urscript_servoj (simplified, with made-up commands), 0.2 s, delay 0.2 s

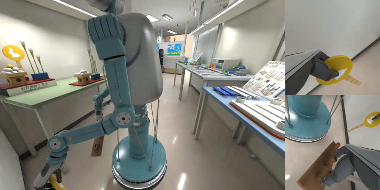R joints 23 27 -58 78 32 -51 -52, 345 -178 462, 15 -41 -90, -4 90 -42, 78, tips 15 3 125, 22 97 127, 5 96 126. L joints 0 5 5 88 -15 -57 55, 383 334 499, -9 -16 -98, -62 -76 18, 3, tips 16 -37 125, 22 -55 126, 4 -56 125. Torso joints 207. Base. Camera 8 649 1036, -6 -93 -37, -100 7 -1
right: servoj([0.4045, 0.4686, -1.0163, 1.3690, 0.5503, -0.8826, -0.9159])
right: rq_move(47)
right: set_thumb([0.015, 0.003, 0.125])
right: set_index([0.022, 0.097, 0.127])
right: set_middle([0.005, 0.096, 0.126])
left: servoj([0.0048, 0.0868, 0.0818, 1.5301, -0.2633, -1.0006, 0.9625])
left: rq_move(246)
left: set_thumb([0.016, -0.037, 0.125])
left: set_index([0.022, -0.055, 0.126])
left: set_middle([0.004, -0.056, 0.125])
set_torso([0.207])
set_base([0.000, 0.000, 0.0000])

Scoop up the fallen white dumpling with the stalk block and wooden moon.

right: servoj([0.4034, 0.4475, -1.0348, 1.2994, 0.5961, -0.8553, -0.9475])
right: rq_move(87)
right: set_thumb([0.016, 0.020, 0.125])
right: set_index([0.020, 0.093, 0.128])
right: set_middle([0.006, 0.086, 0.125])
left: servoj([0.0244, 0.0389, 0.1351, 1.4599, -0.2899, -0.9832, 0.9016])
left: rq_move(255)
left: set_thumb([0.019, -0.059, 0.116])
left: set_index([0.020, -0.041, 0.120])
left: set_middle([0.004, -0.049, 0.123])
set_torso([0.252])
set_base([0.000, 0.000, -0.0004])
